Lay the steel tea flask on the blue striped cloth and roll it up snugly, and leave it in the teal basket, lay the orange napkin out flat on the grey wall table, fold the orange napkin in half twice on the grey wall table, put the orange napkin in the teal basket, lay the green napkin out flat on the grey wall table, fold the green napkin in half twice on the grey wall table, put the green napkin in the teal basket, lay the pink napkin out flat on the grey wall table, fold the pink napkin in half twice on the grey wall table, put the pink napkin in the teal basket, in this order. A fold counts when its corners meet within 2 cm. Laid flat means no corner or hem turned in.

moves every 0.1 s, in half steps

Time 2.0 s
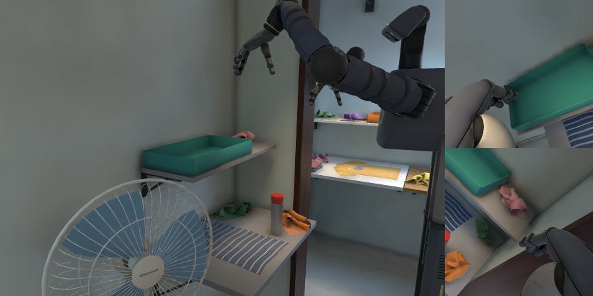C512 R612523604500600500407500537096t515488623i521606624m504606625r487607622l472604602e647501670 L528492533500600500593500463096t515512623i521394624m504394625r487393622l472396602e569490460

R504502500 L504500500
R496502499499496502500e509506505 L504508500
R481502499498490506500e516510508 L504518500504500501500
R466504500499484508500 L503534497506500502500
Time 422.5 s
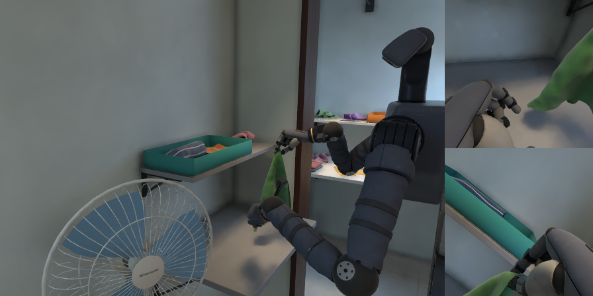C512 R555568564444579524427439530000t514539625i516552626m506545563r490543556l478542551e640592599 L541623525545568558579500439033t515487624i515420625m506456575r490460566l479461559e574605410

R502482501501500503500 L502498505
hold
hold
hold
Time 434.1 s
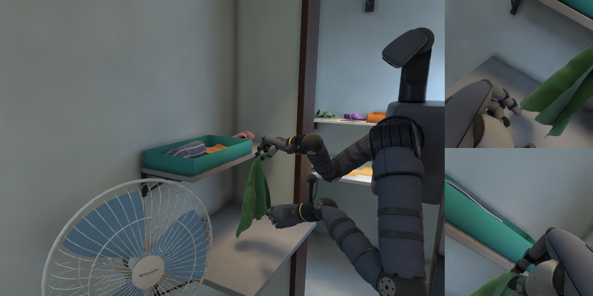C512 R534571551448574542442433547000t514539625i517552626m506545563r490543556l478542551e614593577 L549615520500550587600495503027t515482624i515424625m506456575r490460566l479461560e596608404

L474476511500530496500
L475478520500530496500
L476482523498528493500
L479486520498522495500
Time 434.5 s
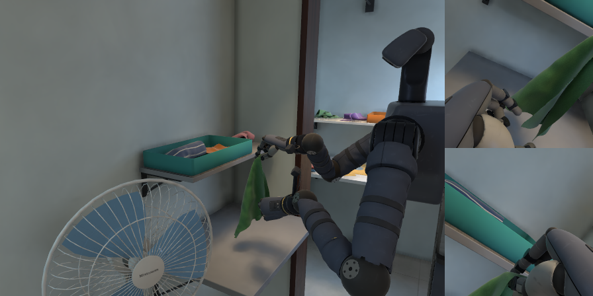C512 R534571551448574542442433547000t514539625i517552626m506545563r490543556l478542551e614593577 L544611524520550584598491482027t515482624i515424625m506456575r490460566l479461560e574599401

L485490516500514496500
L496494509501508498500
L499498502
hold
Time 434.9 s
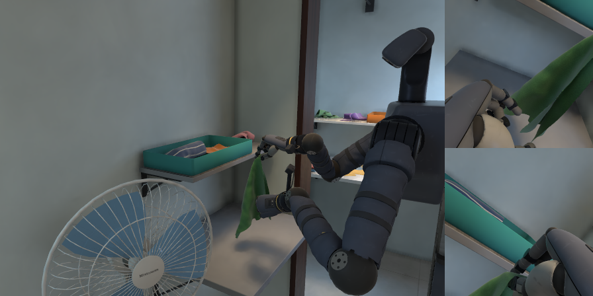C512 R534571551448574542442433547000t514539625i517552626m506545563r490543556l478542551e614593577 L543610526525550583597490477027t515482624i515424625m506456575r490460566l479461560e568596401

hold
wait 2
L502500501
hold
hold
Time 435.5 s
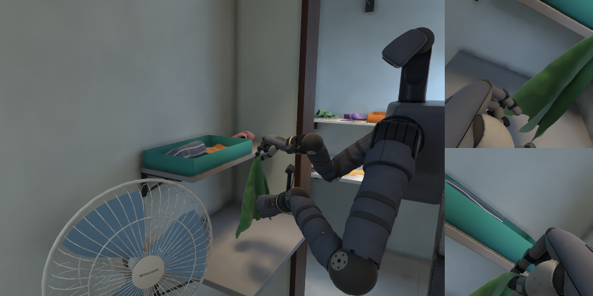C512 R534571551448574542442433547000t514539625i517552626m506545563r490543556l478542551e614593577 L543610526525550583597490477027t515482624i515424625m506456575r490460566l479461560e568596401

hold
hold
hold
hold
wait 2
